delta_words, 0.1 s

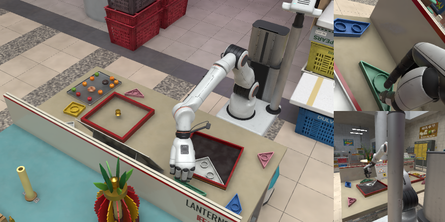R 116 1280 1018, -2 100 1, 4 1 -100, 0, tips 21 51 177, 23 81 178, 9 62 105, -14 57 94, -31 56 85. Base. Camera 1348, 2 66 75, 100 -2 0

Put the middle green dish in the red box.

R left 9 down 2 near 9 ccw 14 tipright 1 open 1t500500500i500500500m500500501r500500501l500500500
